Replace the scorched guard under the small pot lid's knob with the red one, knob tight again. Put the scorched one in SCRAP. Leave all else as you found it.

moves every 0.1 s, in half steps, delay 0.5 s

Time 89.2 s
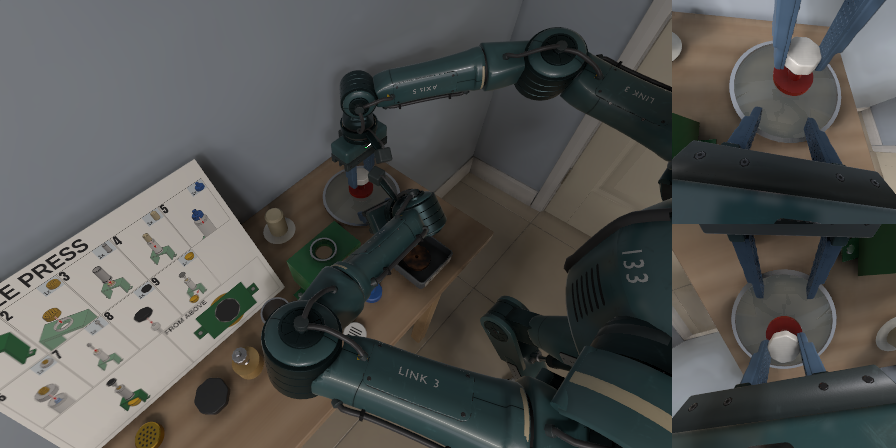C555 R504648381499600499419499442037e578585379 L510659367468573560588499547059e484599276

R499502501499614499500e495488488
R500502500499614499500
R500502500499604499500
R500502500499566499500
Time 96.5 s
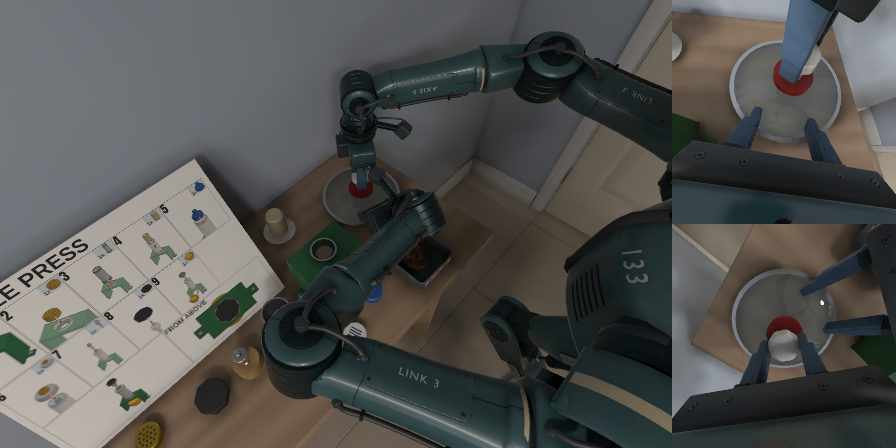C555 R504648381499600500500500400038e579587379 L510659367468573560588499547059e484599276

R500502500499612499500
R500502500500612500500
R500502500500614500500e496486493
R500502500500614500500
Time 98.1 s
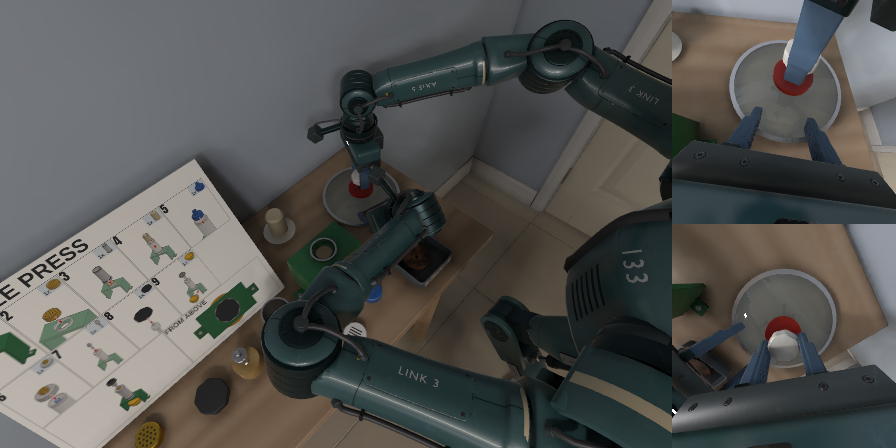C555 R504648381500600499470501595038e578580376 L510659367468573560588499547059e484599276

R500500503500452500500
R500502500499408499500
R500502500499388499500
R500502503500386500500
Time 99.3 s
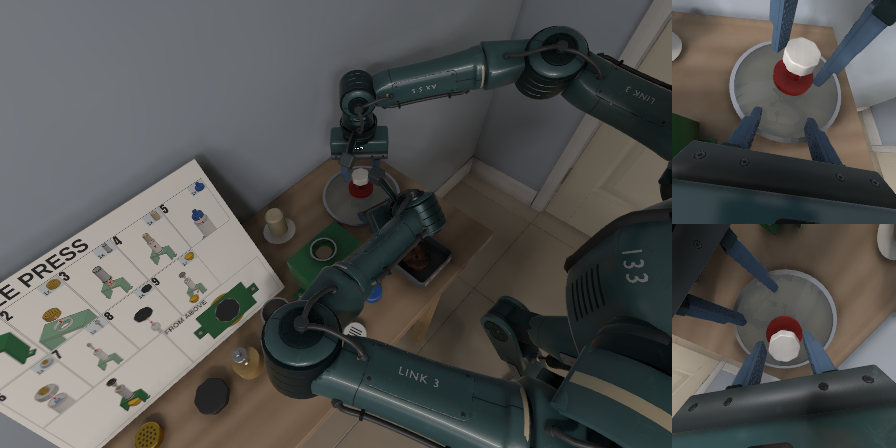C555 R504648381500600500400500496051e578584378 L510659367468573560588499547059e484599276

R501502501500386500500
R500502500500386500500
R499502501500386500500
R499502501499386499500
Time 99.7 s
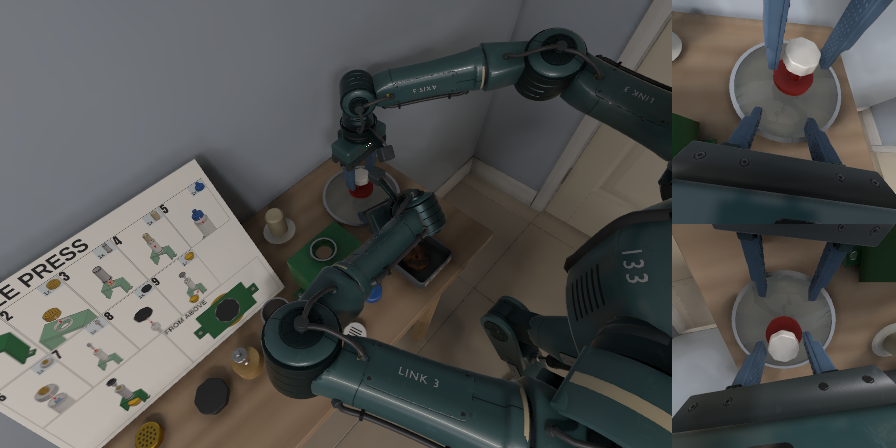C555 R504648381500600500438499422051e578585379 L510659367468573560588499547059e484599276

R499502501499386499500
R497502500499386501500
R499500501499386501500
R500502503500384500500
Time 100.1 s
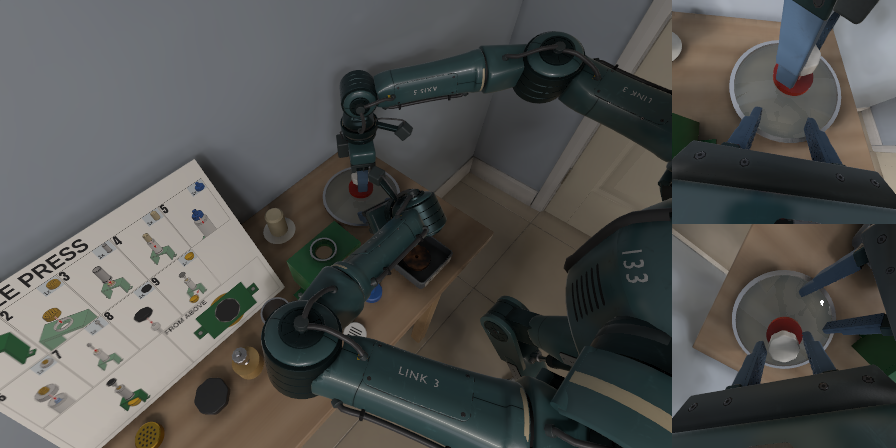C555 R504648381500600500518500402051e579587380 L510659367468573560588499547060e484599276

R499502501500386500500e499500499
R500502500500394500500
R500500500500432500500
hold
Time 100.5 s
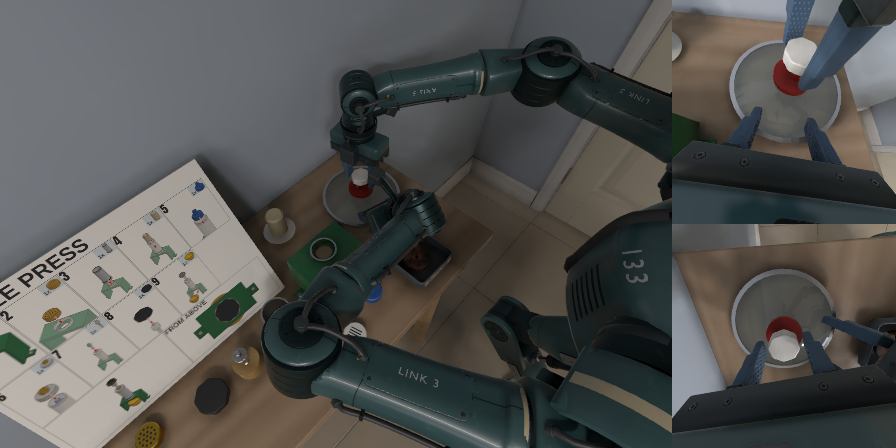C555 R504648381499600499586500449051e579589380 L510659367468573560588499547060e484599276

hold
hold
R499502501500500500460
R499502501500500500460
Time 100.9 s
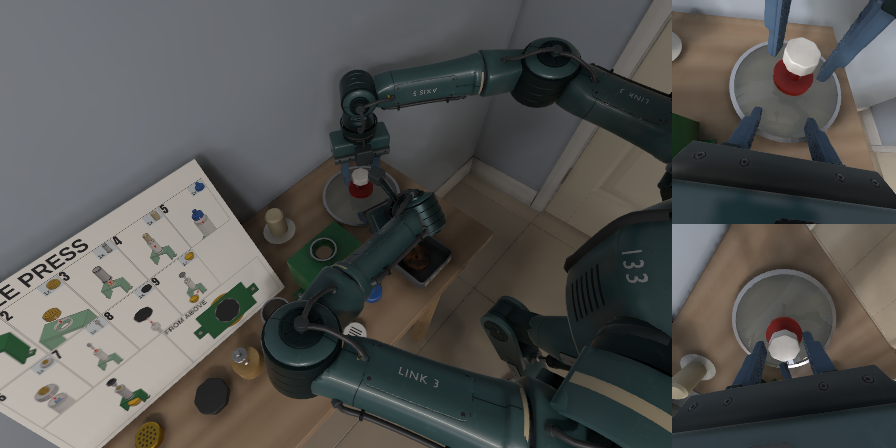C555 R504648381499600499597501526051e579589380 L510659367468573560588499547060e484599276

R499502501500500500460
R499502501499500499461
hold
hold
R499502501500526500500
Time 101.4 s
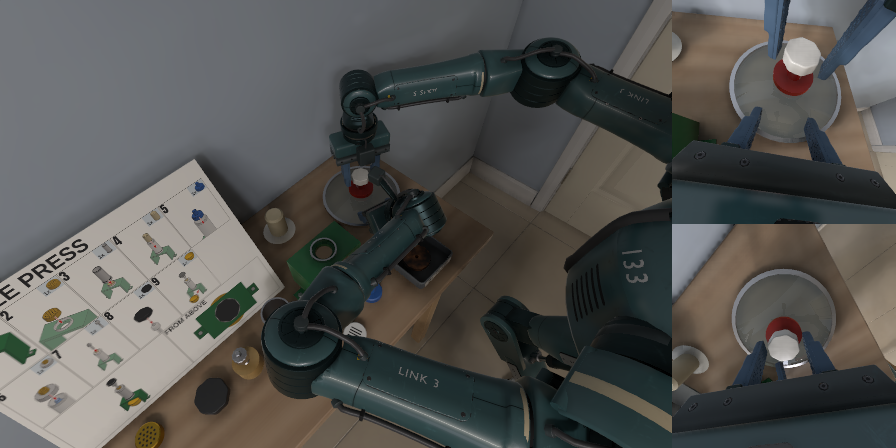C555 R504648381500600499595501530045e579590381 L510659367468573560588499547060e484599276

R499502501500570500500
R499502501500600500500
R496502501500610500500
R496502501500610500500
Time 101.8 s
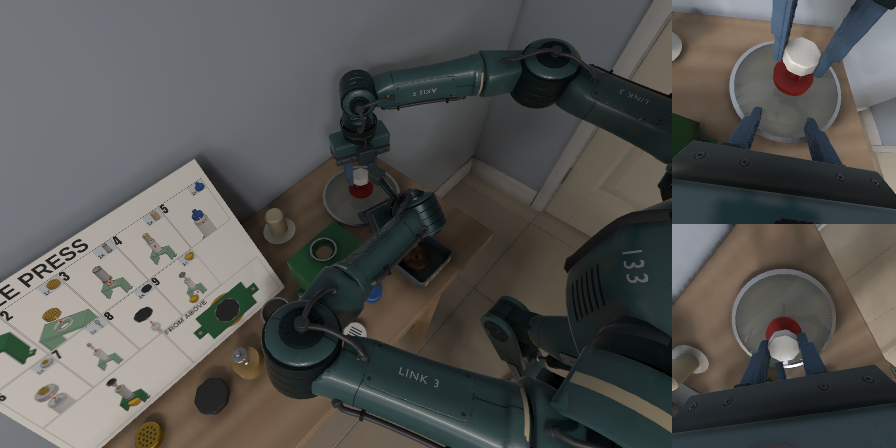C555 R504648381500600499595501530038e579590380 L510659367468573560588499547060e484599276

R497502503500610500500
R497502503500612500500
R497502503500612500500
R497502503500610500500e497488494
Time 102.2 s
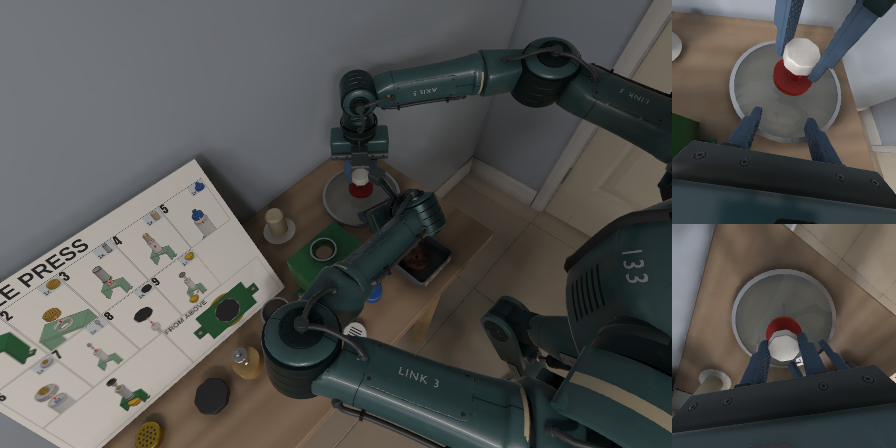C555 R504648381499600499599500487038e579589380 L510659367468573560588499547060e484599276

R497502503500612500500
R497502503500612500500
R497502503500612500500
R497502503500612500500
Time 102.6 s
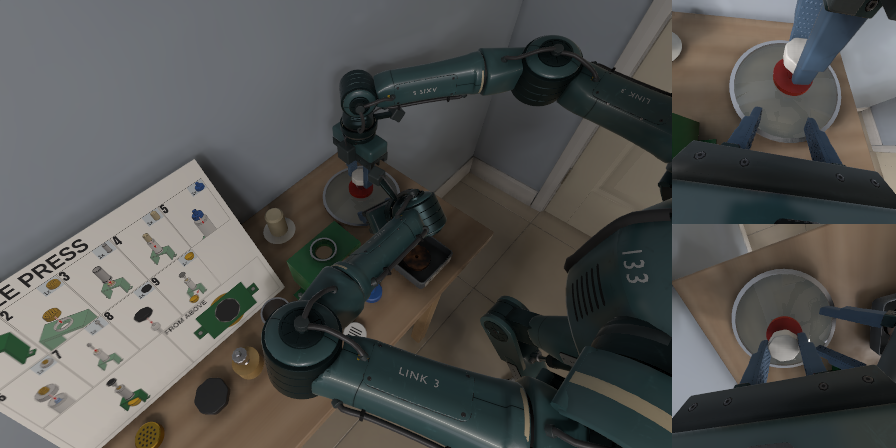C555 R504648381499600499557500418038e579588380 L510659367468573560588499547060e484599276

R497502503500612500500
R497502503500606500500
R498502504500594500500
R498502504499582499500
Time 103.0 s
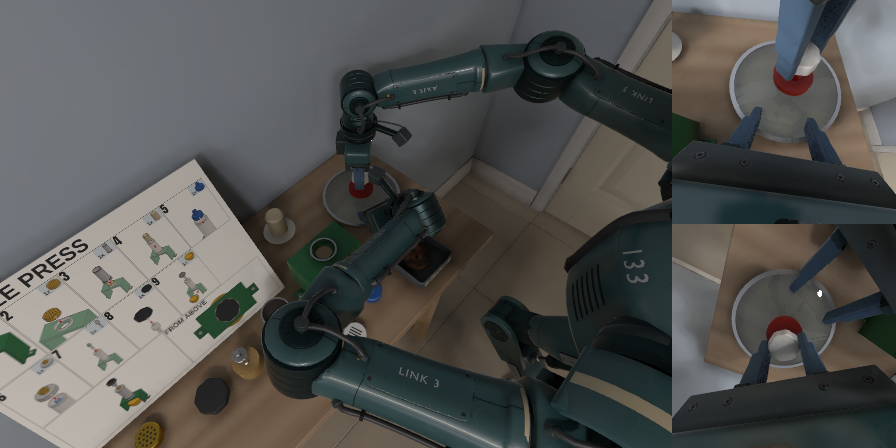C555 R504648381499600500477499403038e579586379 L510659367468573560588499547060e484599276

R498502504499570499500
R499502501500562500500
R500502503501554499500
R499502501500538500500
